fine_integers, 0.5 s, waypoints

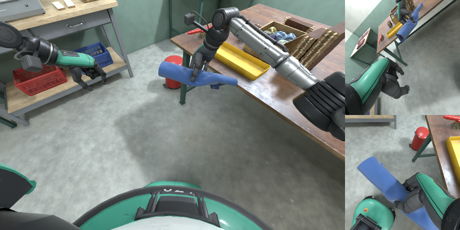R 551 -48 154, -52 23 -82, 85 13 -51, 23, tips 19 19 125, 21 61 127, 4 53 126, -12 52 121, -28 51 110. L 444 304 193, -1 0 -100, -70 72 0, 20, tips 15 -22 124, 16 -72 125, 6 -43 74, -10 -41 66, -21 -39 60. Base. Head 4 52. Camera 111 5 526, 55 4 -83, 6 -100 -1
55129,-4757,15351,-17502,-18601,2658,2250,1873,1934,12484,2093,6094,12656,386,5274,12594,-1248,5250,12078,-2769,5147,10954,44437,30395,19309,11756,-29018,8,2048,1457,-2210,12385,1561,-7167,12521,597,-4348,7412,-987,-4062,6599,-2139,-3914,5965,0,0,0,637,9035

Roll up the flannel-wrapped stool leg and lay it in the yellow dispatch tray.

55092,-4777,15437,-17501,-18605,2642,805,1650,4085,11999,2032,4643,12181,415,4726,12340,-1238,5194,12053,-2738,4952,10878,44401,30370,19341,11759,-29025,11,2037,1462,-2218,12386,1516,-7119,12508,588,-4356,7405,-989,-4066,6615,-2069,-3938,5894,3846,-1038,-113,636,9032
